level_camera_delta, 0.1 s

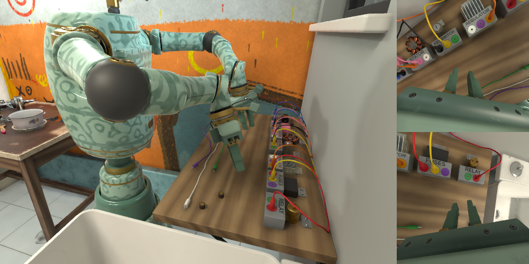R 107 325 522, 32 91 -28, 5 -31 -95, 22. L 190 329 813, 30 95 -12, -84 20 -50, 22. Base. Camera 433, 0 40 92, 100 0 0

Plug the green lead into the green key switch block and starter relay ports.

R494506530489480524500 L504507561523512509500 B500500500
